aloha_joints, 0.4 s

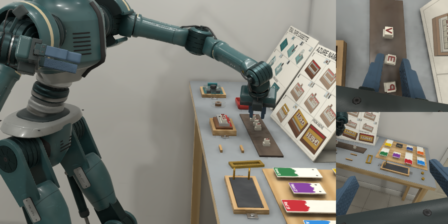R joints -8 32 73 142 -73 90 -38, 290 -345 315, 82 52 -24, 57 -72 39, 110. L joints 77 27 -89 61 -124 107 134, 554 328 51, -13 60 -79, 98 20 -1, 26. Torso joints 411. Base. Camera 930 -1292 554, -38 88 -29, 91 40 3
[1.339, 0.479, -1.555, 1.072, -2.162, 1.875, 2.345, 0.24, -0.148, 0.558, 1.274, 2.474, -1.268, 1.575, -0.657, 1.00, 0.411, 0.000, 0.000, 0.000]

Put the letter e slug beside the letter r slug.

[1.316, 0.497, -1.562, 1.064, -2.173, 1.838, 2.338, 0.24, -0.148, 0.558, 1.274, 2.474, -1.268, 1.575, -0.658, 1.00, 0.411, 0.000, 0.000, 0.000]
